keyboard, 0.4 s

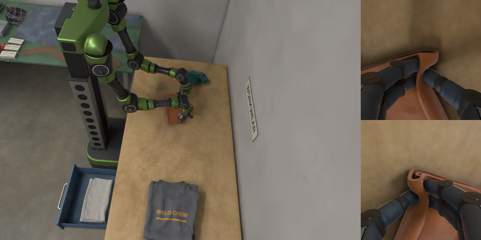R 181 1609 1116, -16 98 -9, -85 -18 -50, 3, tips 0 -10 145, 12 10 146, -12 11 147. L 172 1608 1329, -17 98 7, 88 18 -44, 3, tips 0 11 145, 12 -9 146, -12 -8 147. Base. Camera 2432, 8 82 57, 99 -10 0

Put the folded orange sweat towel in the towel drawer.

R> a7 r21 s1 i1 l3 x3 L> a6 r21 k1 e2 l3 x3
